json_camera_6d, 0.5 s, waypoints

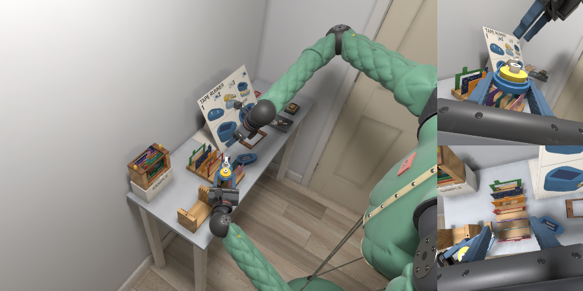R 59 -28 1138, -46 41 79, 52 -60 61, 69. L 26 119 1111, 7 -75 66, 100 8 -2, 56. Camera 1048, 4 -70 -71
{"right": {"position": [0.059, -0.028, 1.138], "rotation": [-0.721, -0.691, -0.063, 0.520, -0.598, 0.610], "gripper": 0.069}, "left": {"position": [0.026, 0.119, 1.111], "rotation": [0.041, -0.660, -0.750, 0.997, 0.082, -0.017], "gripper": 0.056}}

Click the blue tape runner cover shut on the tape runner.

{"right": {"position": [0.088, -0.029, 1.215], "rotation": [-0.826, -0.483, -0.292, 0.165, -0.701, 0.694], "gripper": 0.069}, "left": {"position": [0.026, 0.118, 1.111], "rotation": [0.041, -0.659, -0.751, 0.997, 0.081, -0.017], "gripper": 0.046}}
